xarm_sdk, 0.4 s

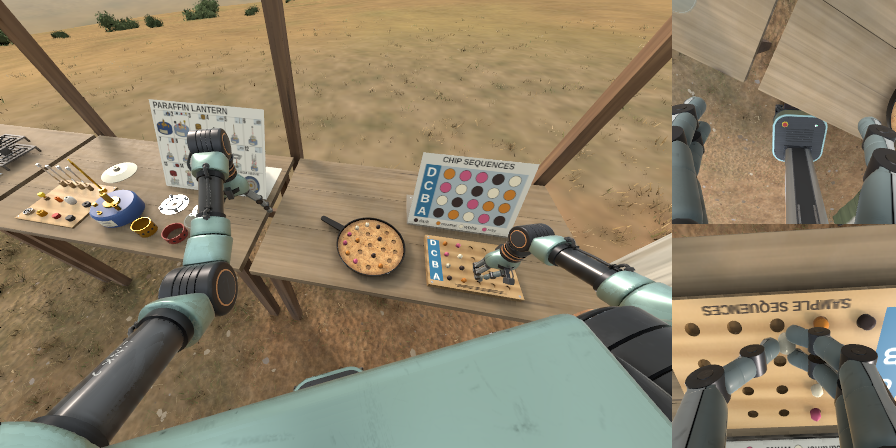R 326 -587 76, 0 0 -100, 41 91 0, 5, tips 0 -12 145, 12 10 146, -12 10 146. L 628 150 267, 0 0 -100, 0 -100 0, 126, tips 0 75 145, 12 -74 147, -12 -74 147. Base. Camera 126 -20 793, 59 -14 -79, -23 -97 0
right.set_servo_cartesian([325.9, -587.0, 76.4, 179.9, 0.0, 155.9])
right.set_gripper_position(34)
right.move_thumb(0.0, -12.2, 144.9)
right.move_index(11.5, 9.7, 146.3)
right.move_middle(-11.5, 10.2, 146.4)
left.set_servo_cartesian([627.9, 150.0, 267.2, -179.9, 0.1, 0.1])
left.set_gripper_position(850)
left.move_thumb(0.0, 75.1, 145.4)
left.move_index(11.5, -74.1, 146.5)
left.move_middle(-11.5, -74.1, 146.5)
base.move(0.0, 0.0, 0.0)

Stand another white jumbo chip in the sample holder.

right.set_servo_cartesian([319.0, -595.9, 73.9, 179.9, 0.0, 156.0])
right.set_gripper_position(0)
right.move_thumb(0.0, -3.6, 141.2)
right.move_index(11.5, 2.4, 143.6)
right.move_middle(-11.5, 2.8, 143.6)
left.set_servo_cartesian([628.1, 150.4, 267.1, -179.9, 0.1, 0.1])
base.move(0.2, 0.1, 0.0)
